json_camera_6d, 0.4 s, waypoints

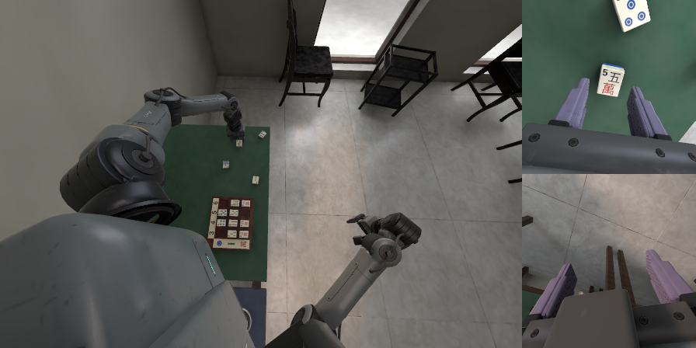R 384 227 674, 0 36 93, 51 80 -31, 94. L -133 -196 1014, 0 37 93, 100 -4 1, 51. Base. Head 59 69. Camera 928, 0 -36 -93
{"right": {"position": [0.384, 0.227, 0.674], "rotation": [0.860, -0.476, 0.185, 0.510, 0.801, -0.312], "gripper": 0.094}, "left": {"position": [-0.133, -0.196, 1.014], "rotation": [-0.037, -0.929, 0.367, 0.999, -0.035, 0.013], "gripper": 0.051}, "base": [0.000, 0.000, 0.000], "head": [1.035, 1.200]}

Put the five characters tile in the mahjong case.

{"right": {"position": [0.384, 0.226, 0.674], "rotation": [0.860, -0.476, 0.185, 0.510, 0.802, -0.312], "gripper": 0.094}, "left": {"position": [-0.133, -0.191, 1.035], "rotation": [-0.021, -0.931, 0.364, 1.000, -0.020, 0.008], "gripper": 0.051}, "base": [0.000, 0.000, 0.000], "head": [1.035, 1.200]}
